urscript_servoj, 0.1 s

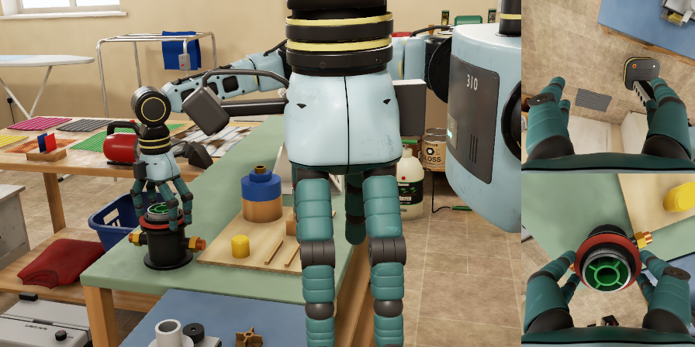R joints 90 30 -104 51 99 -79 -120, 615 -268 98, 0 0 -100, -77 64 0, 83, tips 19 -50 131, 19 49 132, -19 50 132, -19 -50 131. L joints 21 124 -8 103 -55 97 -83, 345 453 360, 0 0 -100, 0 -100 0, 112, tips 19 66 131, 19 -66 131, -19 -66 131, -19 66 131. Torso joints 749. Base. Camera 383 790 548, 3 -94 -33, -100 -1 -5
servoj([1.5713, 0.5173, -1.8071, 0.8844, 1.7262, -1.3875, -2.0920]) # right
rq_move(65) # right
set_thumb([0.019, -0.050, 0.131]) # right
set_index([0.019, 0.049, 0.132]) # right
set_middle([-0.019, 0.050, 0.132]) # right
set_ring([-0.019, -0.050, 0.131]) # right
servoj([0.3707, 2.1589, -0.1334, 1.8050, -0.9669, 1.6995, -1.4480]) # left
rq_move(0) # left
set_thumb([0.019, 0.066, 0.131]) # left
set_index([0.019, -0.066, 0.131]) # left
set_middle([-0.019, -0.066, 0.131]) # left
set_ring([-0.019, 0.066, 0.131]) # left
set_torso([0.749])
set_base([0.000, 0.000, 0.0000])

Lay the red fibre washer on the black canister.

servoj([1.5602, 0.5147, -1.8064, 0.8768, 1.7235, -1.3783, -2.0961]) # right
rq_move(99) # right
set_thumb([0.019, -0.046, 0.132]) # right
set_index([0.019, 0.043, 0.132]) # right
set_middle([-0.019, 0.042, 0.132]) # right
set_ring([-0.019, -0.043, 0.132]) # right
set_base([0.000, 0.000, -0.0001])
